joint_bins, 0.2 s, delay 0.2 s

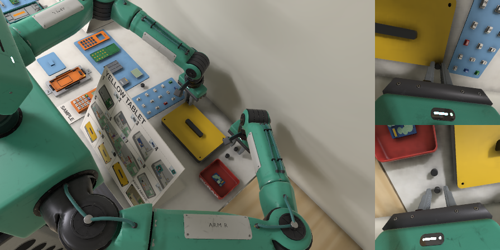R joints 84 45 -102 92 85 -74 49, 619 -267 27, -1 0 -100, 0 100 0, 32. L joints 88 14 -105 84 90 -74 70, 605 0 47, -1 0 -100, 0 100 0, 16. Torso joints 615. Base. Camera 113 -391 948, 40 30 -87, 74 -66 11

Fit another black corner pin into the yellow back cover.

129 128 128 128 129 127 128 75 128 127 127 127 128 129 127 0 125 128 128 128
